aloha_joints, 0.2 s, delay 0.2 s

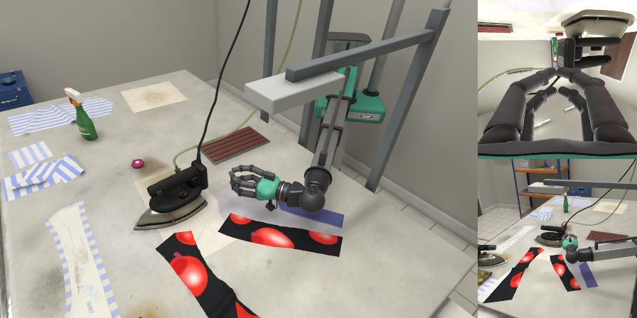R joints 12 229 229 -85 -97 1, 884 -434 116, -33 -94 -8, 94 -33 0, 1, tips 18 -9 147, 18 8 147, -18 9 147, -18 -9 147. Torso joints 597. Camera 1548 -311 713, -78 -13 -61, -17 99 0
[0.218, 0.229, 0.229, -1.488, -1.691, 0.011, 0.01, 0.018, -0.009, 0.147, 0.018, 0.008, 0.147, -0.018, 0.009, 0.147, -0.018, -0.009, 0.147, 0.597]

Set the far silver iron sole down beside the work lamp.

[0.226, 0.230, 0.230, -1.486, -1.674, 0.010, 0.29, 0.018, -0.030, 0.147, 0.018, 0.030, 0.147, -0.018, 0.030, 0.147, -0.018, -0.030, 0.147, 0.597]
